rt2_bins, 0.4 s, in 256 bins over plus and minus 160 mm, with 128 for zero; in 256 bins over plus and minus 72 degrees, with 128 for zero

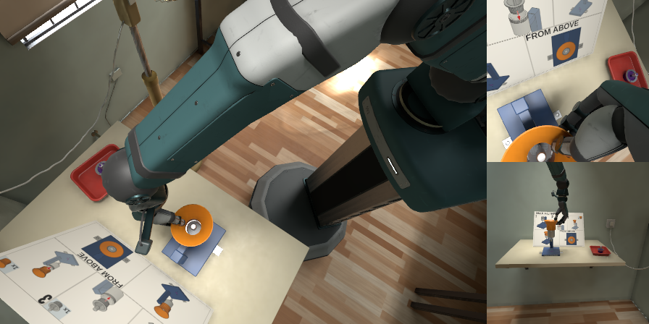R 595 107 212, -55 24 -80, 74 -31 -60, 0, tips 16 38 125, 20 54 125, 4 52 125. Base. Camera 531 220 787, -18 -36 -92, -97 20 11

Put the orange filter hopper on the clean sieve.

0 109 114 128 128 128 39 255 128 128 128 128 128 128 128 128 128 128 128 128
